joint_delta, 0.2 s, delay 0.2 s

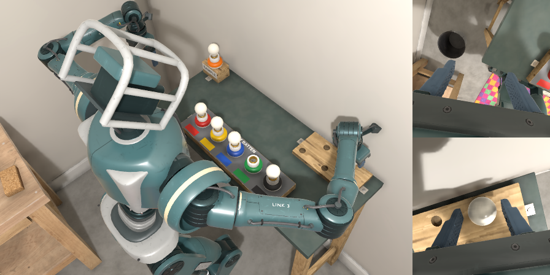R joints 76 47 -87 80 -110 67 -139, 593 -308 67, 31 -3 -95, -9 -100 1, 61. L joints 122 98 -111 118 -89 101 -147, 315 455 202, 1 0 -100, 22 -97 0, 80. Torso joints 394. Base. Camera -130 -609 1195, 30 50 -81, 76 -64 -11

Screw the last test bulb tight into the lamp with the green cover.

R488497497493493485502500 B500500500
